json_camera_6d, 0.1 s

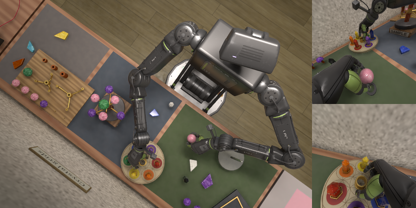R -79 324 1371, 29 38 88, -72 69 -7, 40, tips 15 9 124, 15 84 125, 7 44 68, -10 41 60, -22 40 55. L 200 196 1365, -23 -20 95, 79 -61 6, 29, tips 15 -16 125, 15 -76 125, 6 -45 62, -10 -43 56, -22 -42 51. Base. Camera 1452, 0 -9 -100
{"right": {"position": [-0.079, 0.324, 1.371], "rotation": [0.635, 0.610, -0.473, -0.717, 0.694, -0.068], "gripper": 0.040, "thumb": [0.015, 0.009, 0.124], "index": [0.015, 0.084, 0.125], "middle": [0.007, 0.044, 0.068], "ring": [-0.010, 0.041, 0.060], "little": [-0.022, 0.040, 0.055]}, "left": {"position": [0.200, 0.196, 1.365], "rotation": [-0.566, -0.768, -0.299, 0.793, -0.607, 0.058], "gripper": 0.029, "thumb": [0.015, -0.016, 0.125], "index": [0.015, -0.076, 0.125], "middle": [0.006, -0.045, 0.062], "ring": [-0.010, -0.043, 0.056], "little": [-0.022, -0.042, 0.051]}, "base": [0.000, 0.000, 0.000]}

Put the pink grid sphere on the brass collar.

{"right": {"position": [-0.080, 0.304, 1.332], "rotation": [0.570, 0.669, -0.478, -0.781, 0.622, -0.061], "gripper": 0.040, "thumb": [0.015, 0.009, 0.124], "index": [0.015, 0.084, 0.125], "middle": [0.006, 0.044, 0.073], "ring": [-0.010, 0.042, 0.064], "little": [-0.021, 0.038, 0.057]}, "left": {"position": [0.160, 0.212, 1.329], "rotation": [-0.644, -0.702, -0.306, 0.721, -0.690, 0.064], "gripper": 0.014, "thumb": [0.016, -0.031, 0.122], "index": [0.016, -0.060, 0.122], "middle": [0.006, -0.045, 0.062], "ring": [-0.010, -0.043, 0.056], "little": [-0.021, -0.042, 0.051]}, "base": [0.000, 0.000, 0.000]}
